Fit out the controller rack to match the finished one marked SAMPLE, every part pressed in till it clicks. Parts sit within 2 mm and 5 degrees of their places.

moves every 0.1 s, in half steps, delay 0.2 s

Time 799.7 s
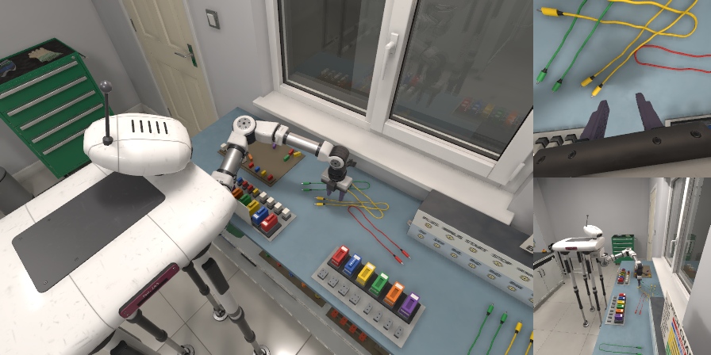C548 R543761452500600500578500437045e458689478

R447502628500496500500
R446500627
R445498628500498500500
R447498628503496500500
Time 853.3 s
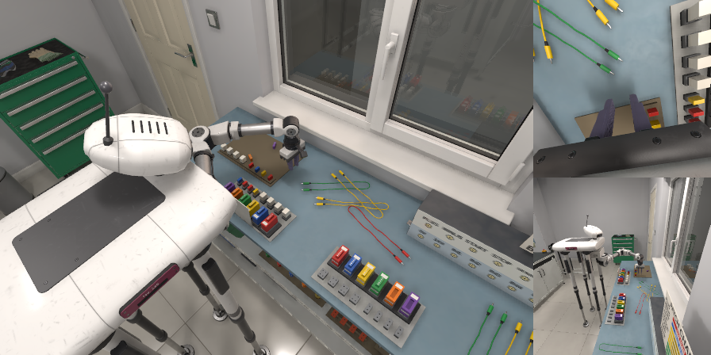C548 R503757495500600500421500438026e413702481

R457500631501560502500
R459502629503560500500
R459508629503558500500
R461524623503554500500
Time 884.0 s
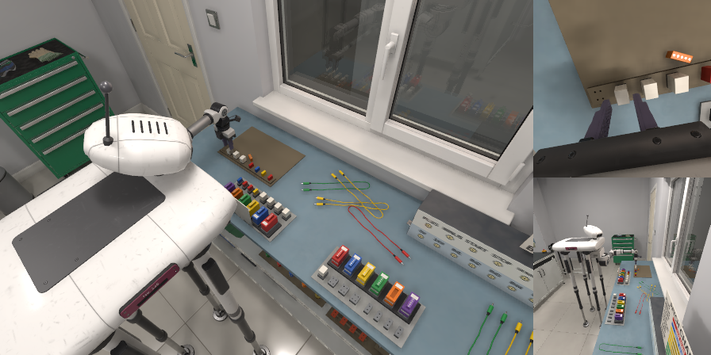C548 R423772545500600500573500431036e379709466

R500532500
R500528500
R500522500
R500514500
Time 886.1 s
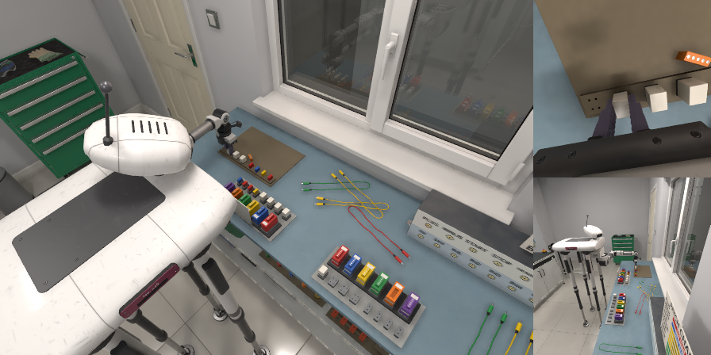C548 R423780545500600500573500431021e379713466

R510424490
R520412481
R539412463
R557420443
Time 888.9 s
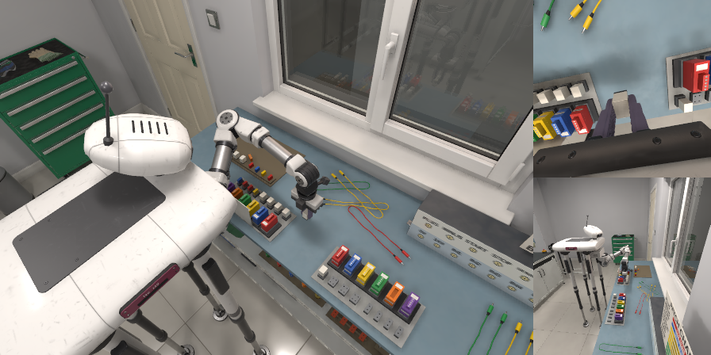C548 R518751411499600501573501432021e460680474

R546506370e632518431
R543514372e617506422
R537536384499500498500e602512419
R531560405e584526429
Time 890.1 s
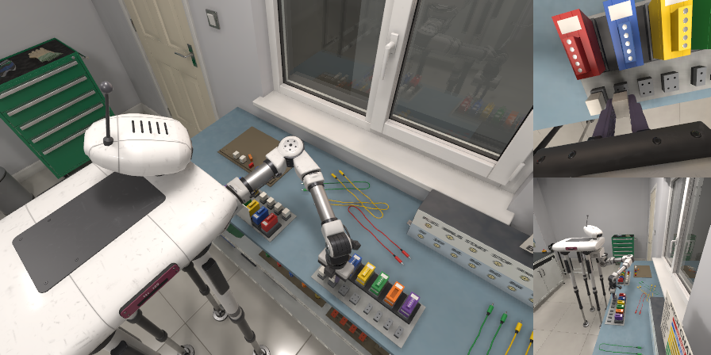C548 R534773365500600501573501432021e504694447

hold
hold
hold
R500500503
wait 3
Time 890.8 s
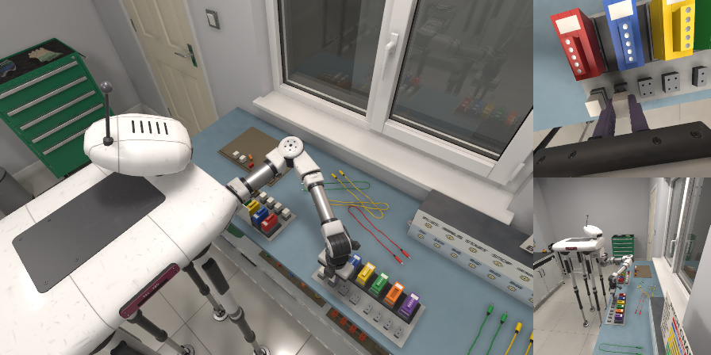C548 R534774365500600501573501432021e504694447

R500502500
R499506498
R499510498498502501500
R499512498
R500514500
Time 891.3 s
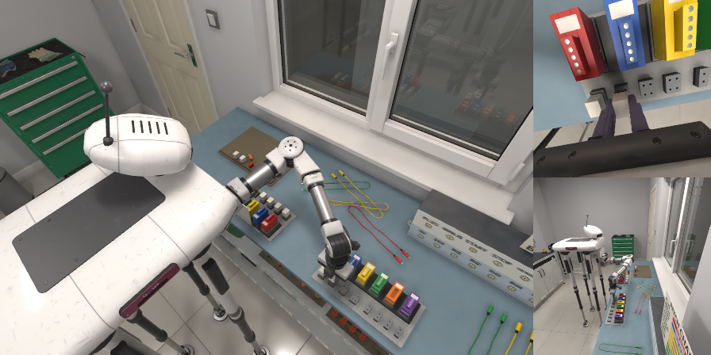C548 R534775365499600500573501431021e504694447

R502514499
R498518501
R498522501
R498522501
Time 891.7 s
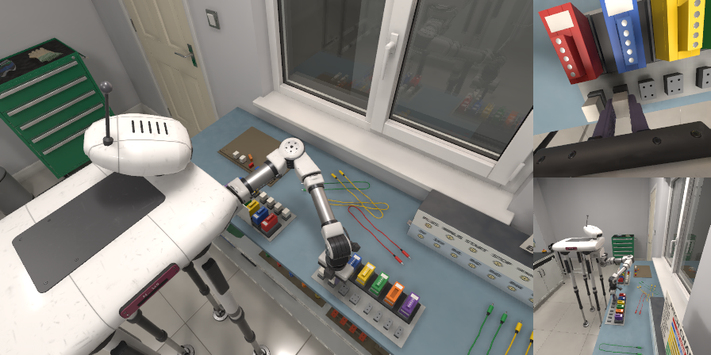C548 R534777365500600500573500431021e505696447

R498522501
hold
R498516501
R498508501
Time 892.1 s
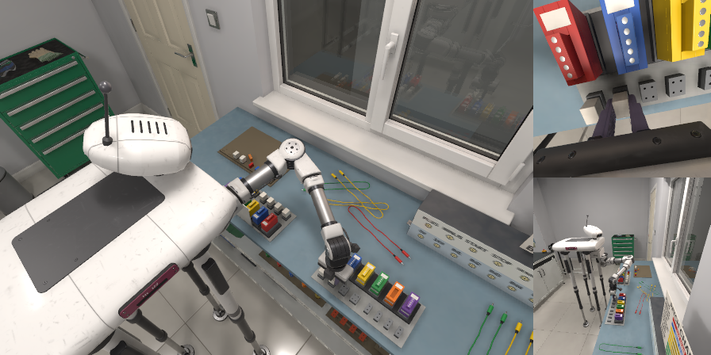C548 R534778365500600500573500431021e505696447

R498500501
R498498501
hold
hold
hold
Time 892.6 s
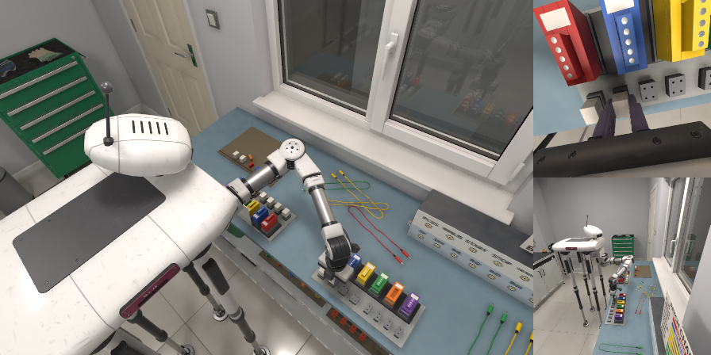C548 R534778365500600500573500431021e505696447

hold
R498498501500500500515
hold
hold
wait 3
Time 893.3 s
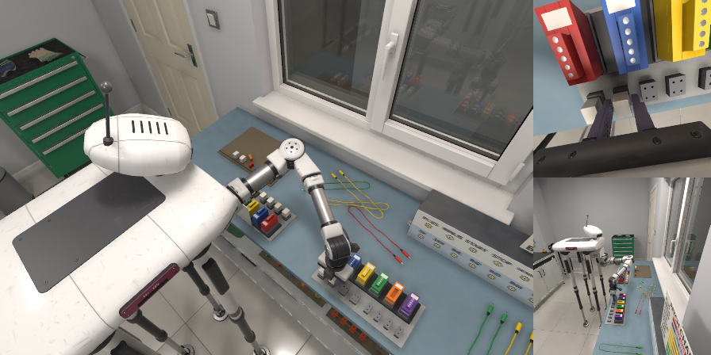C548 R534778365500600500573500431036e505696447

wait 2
R500494500
R500484500
R500464500
R498446501
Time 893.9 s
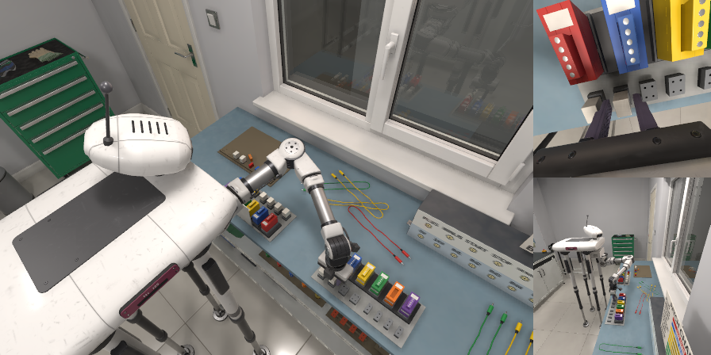C548 R534776365500600500573500431036e505695447

R496430511
R493426523
R486438550
R477456573
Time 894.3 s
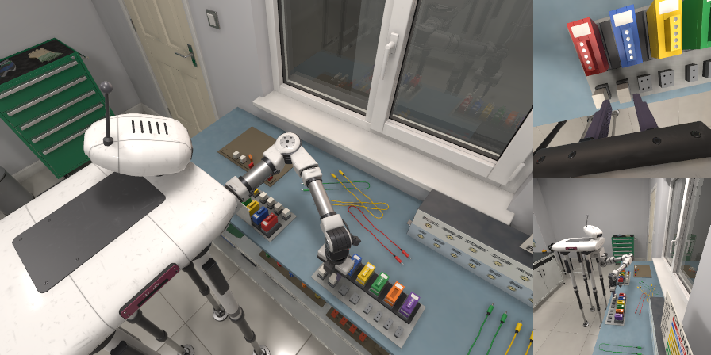C548 R533763367500600500573500431036e501688450

R469476598
R463490613e401502584
R456498624e385510584
R453500626e374512577
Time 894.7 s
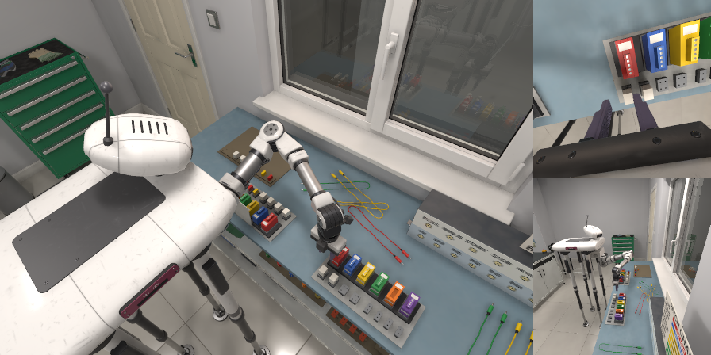C548 R527757386500600500573500431036e484685464

R450500629503500500500
R449500627
R448502626
R445502625
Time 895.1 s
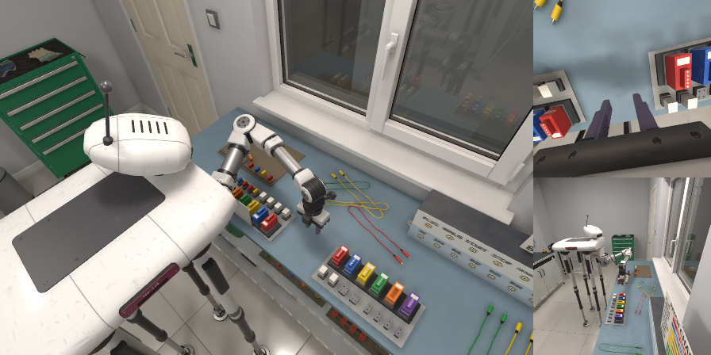C548 R517757412500600500573500431036e456687478

R442500625
R441500623
R439500622e368524494
R435500620
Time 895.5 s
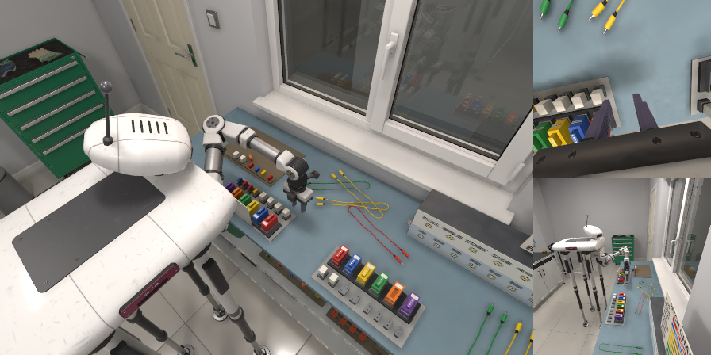C548 R505757438500600500572500431036e426690481

R433500620
R433500620
R430500617
R427500616
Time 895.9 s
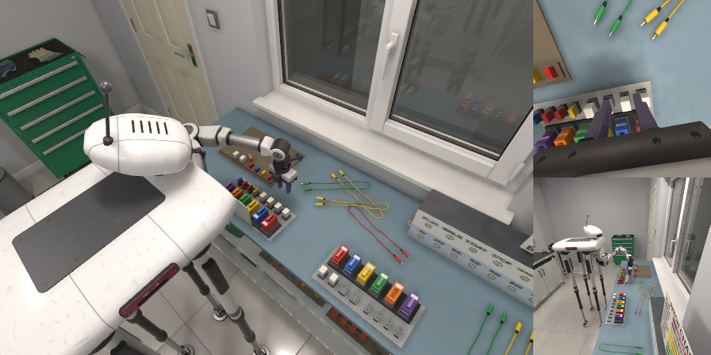C548 R491757462500600499573500431036e402694477

R426500615
R425500613
R421500611
R418498611503500500500
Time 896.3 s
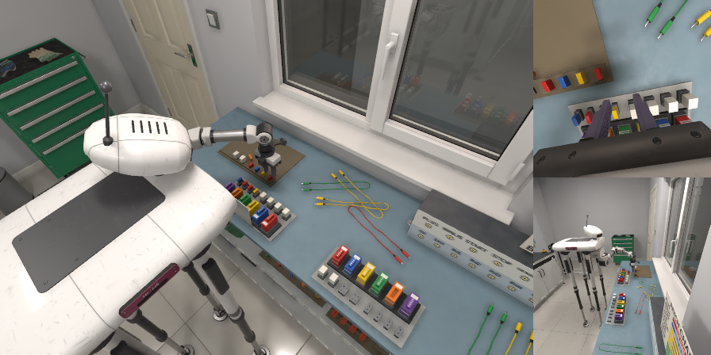C548 R475757486500600499573500431036e386697470

R417498610
R417500610e472512482
R414500607e479516486
R413502605
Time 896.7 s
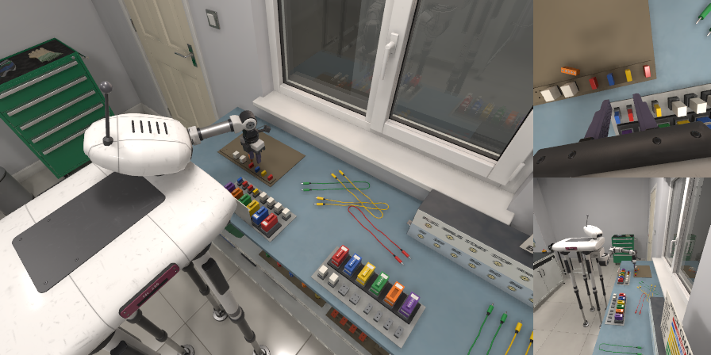C548 R457757508500600500572500431036e378699465

R416510597
R423524589
R437542572
R455556552
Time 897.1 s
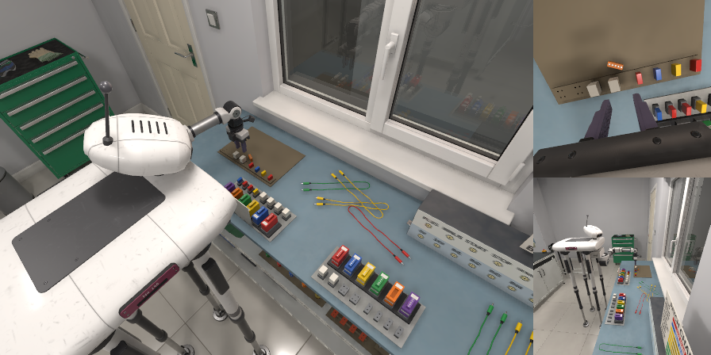C548 R440759528500600499573499431036e377702464

R474556532
R488544517
R495526507
R498512501
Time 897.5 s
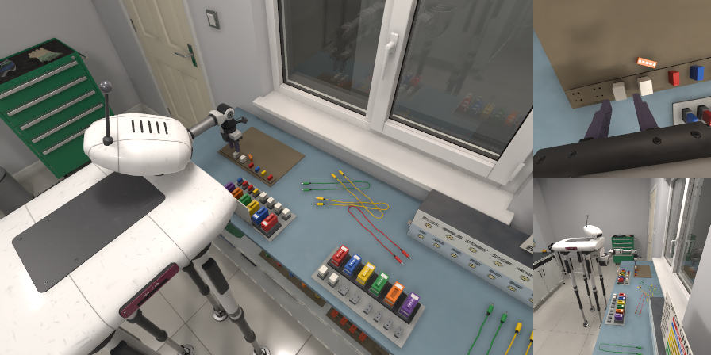C548 R433770536500600499572500431036e377707465

R500504500
hold
hold
R503504500
R503508500
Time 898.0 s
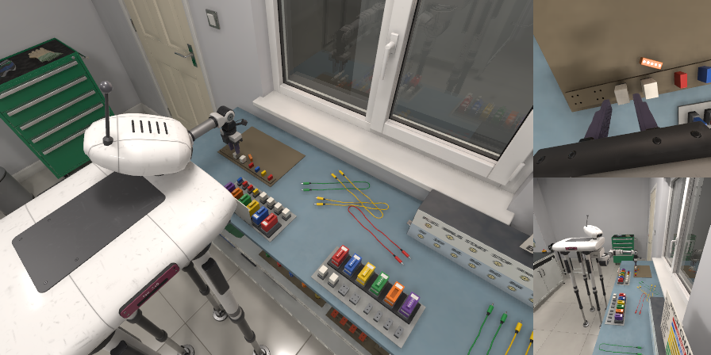C548 R432771536500600500572500431036e377708465

R501514502
R501518502
R500526500
R500532500
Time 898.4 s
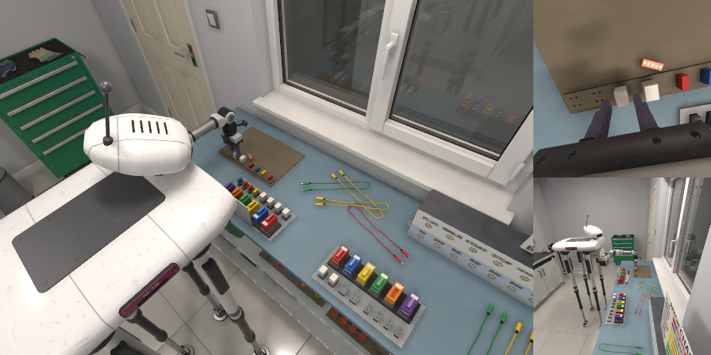C548 R433774536500600500572500431036e377709465

R500530500
R500522500
R500512500
R500506500
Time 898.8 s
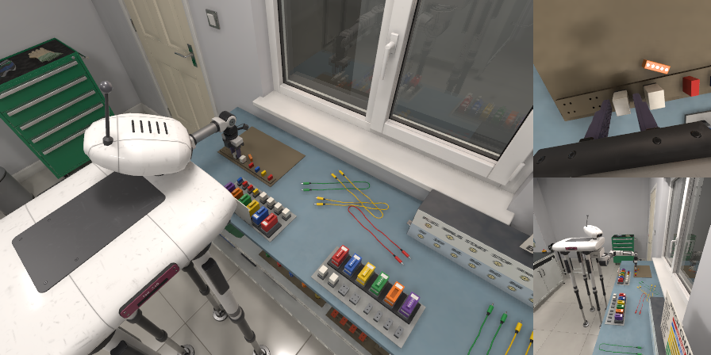C548 R433780536500600500572500431036e378712465

hold
hold
hold
R500500500500500500464
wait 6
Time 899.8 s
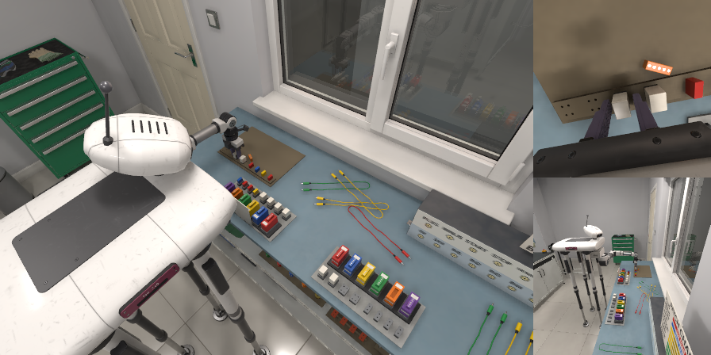C548 R433780536500600500572500431036e378713465

hold
hold
hold
hold
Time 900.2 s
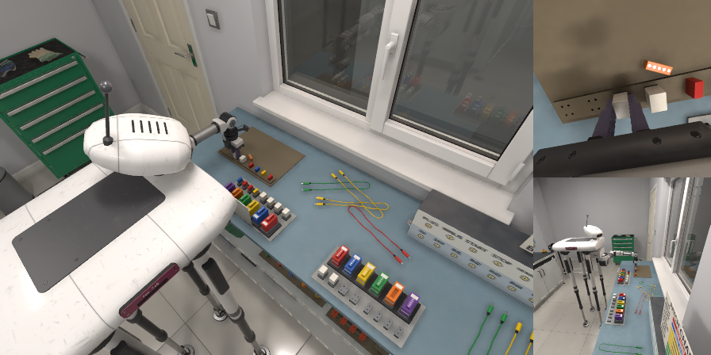C548 R433780536500600500572500431021e378713465

hold
R500494500
R500484500
R500464500
R500444497
R507424489
R516414479
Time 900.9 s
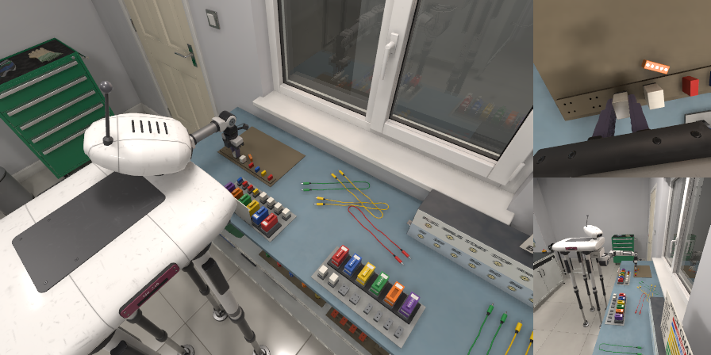C548 R433775536500600500572500431021e377709465

R537412460
R553420441
R569440420e498474494
R578462405e500484497
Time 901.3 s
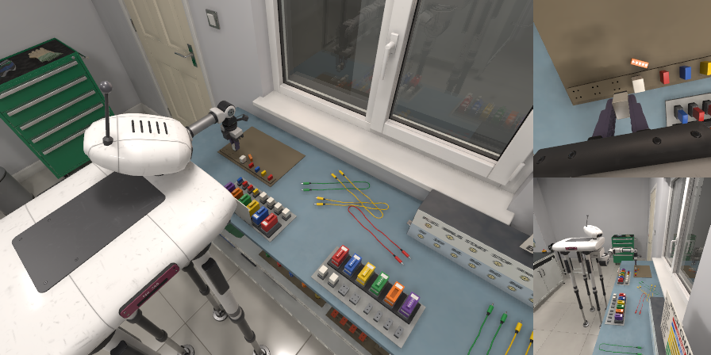C548 R438758530500600500573500431021e377700463

R584482395e508486504
R586492391
R587500388
R587502388
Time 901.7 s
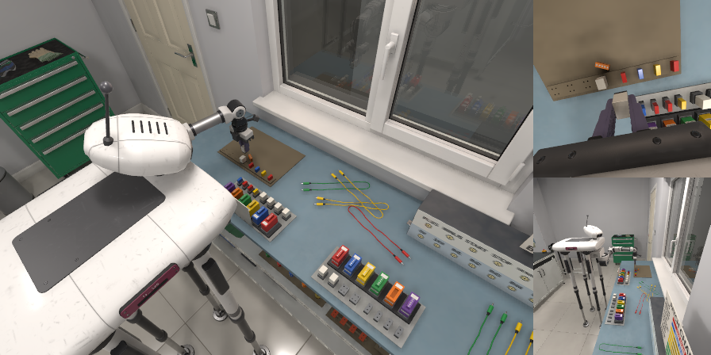C548 R454751511499600501573501431021e378696464

R584502388
R582502386
R581502384
R580502383
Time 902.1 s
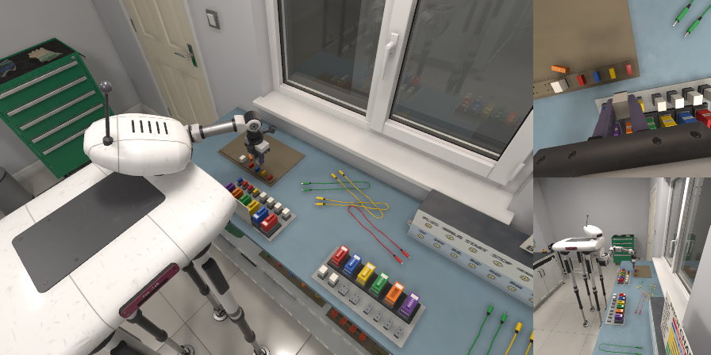C548 R472751488499600501573501431021e385693468

R577500383
R574500382497500500500
R574500382e600488534
R573500381
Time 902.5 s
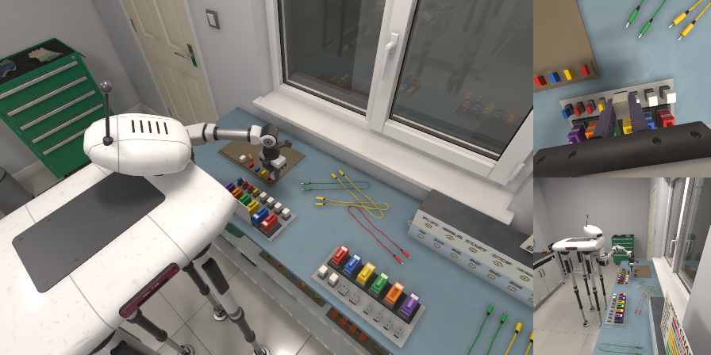C548 R488751464499600501573501431021e401688475

R572500379
R569500379
R567500380
R566500379
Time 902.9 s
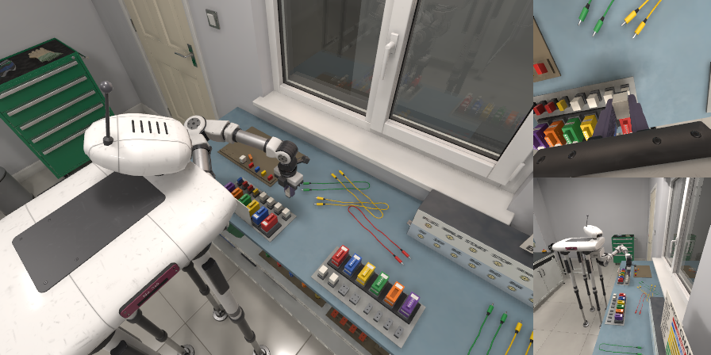C548 R503751440499600501573501431021e427684480

R565500377e646490479
R564500376e650522475
R561500375e647526462
R561500375e639508446
